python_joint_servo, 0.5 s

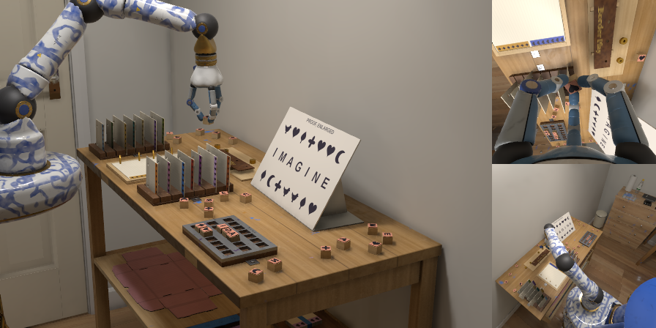R joints -16 38 -51 81 32 74 0, 560 -140 177, 3 1 -100, 79 -61 2, 19, tips 0 -19 146, 13 8 145, -17 10 146. Torso joints 532. Base. Camera -290 -1939 679, 45 84 -31, 88 -48 0
arm.servo_j([-0.273, 0.667, -0.887, 1.415, 0.553, 1.287, 0.003])
arm.gripper.move(0.019)
arm.move_thumb(0.000, -0.019, 0.146)
arm.move_index(0.013, 0.008, 0.145)
arm.move_middle(-0.017, 0.010, 0.146)
torso.move(0.532)
base.move(0.000, 0.000, 0.000)

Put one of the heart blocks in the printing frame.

arm.servo_j([0.029, 0.612, -0.811, 1.457, 0.450, 1.269, -0.632])
arm.gripper.move(0.005)
arm.move_thumb(0.000, -0.010, 0.142)
arm.move_index(0.010, 0.005, 0.144)
arm.move_middle(-0.009, 0.000, 0.141)
